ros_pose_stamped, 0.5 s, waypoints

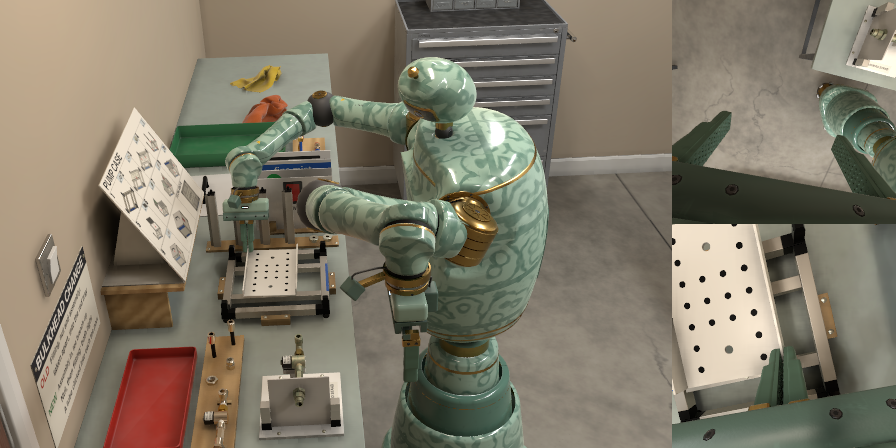R 528 -160 107, 1 33 -94, 100 -2 1, 2. L 228 579 386, 0 0 -100, 0 -100 0, 110. Base. Camera 361 1513 1187, -3 -85 -52, -100 5 -3
right_pose: {position: {x: 0.5280, y: -0.1603, z: 0.1073}, orientation: {x: -0.705, y: -0.689, z: -0.122, w: 0.114}}
right_gripper: {position: 0.0024}
left_pose: {position: {x: 0.2284, y: 0.5788, z: 0.3858}, orientation: {x: 1.000, y: 0.000, z: -0.002, w: 0.000}}
left_gripper: {position: 0.1100}
base: {forward: 0.0000, left: 0.0000, turn_left: 0.000}

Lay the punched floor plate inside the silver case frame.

right_pose: {position: {x: 0.5254, y: -0.1767, z: 0.0958}, orientation: {x: -0.702, y: -0.690, z: -0.122, w: 0.125}}
right_gripper: {position: 0.0004}
left_pose: {position: {x: 0.2283, y: 0.5786, z: 0.3858}, orientation: {x: 1.000, y: 0.000, z: -0.002, w: 0.000}}
base: {forward: 0.0000, left: 0.0001, turn_left: 0.000}
